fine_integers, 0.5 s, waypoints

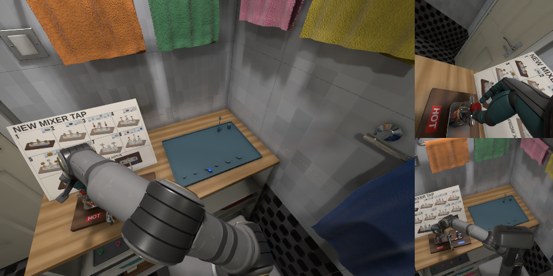R 445 370 124, 0 0 -100, 72 69 0, 10, tips 13 24 105, 13 56 105, 6 37 53. Base. Camera 13 123 623, 65 -32 -69, -45 -90 0
44529,37006,12365,-12310,-28902,19,1046,1258,2353,10470,1267,5587,10535,584,3732,5301,0,0,0

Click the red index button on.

44491,37116,13004,-12309,-28904,17,1180,1263,2200,10470,1269,5645,10537,485,3691,5951,4,13,2
